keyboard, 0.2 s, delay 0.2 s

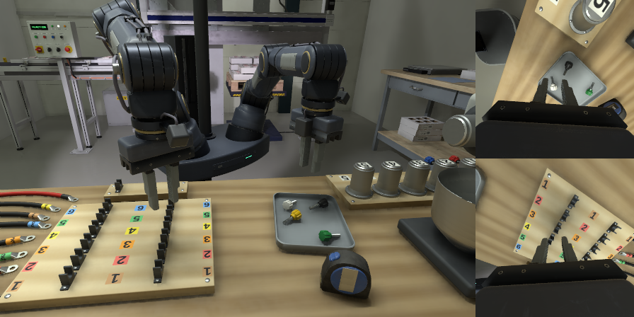R -130 270 427, 0 100 0, -76 0 -65, 27. L 170 274 584, 0 100 0, 53 0 -85, 27. Camera 1231, 0 41 91, 100 -1 0

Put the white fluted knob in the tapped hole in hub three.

L> a12 f19 s7 k1 q4
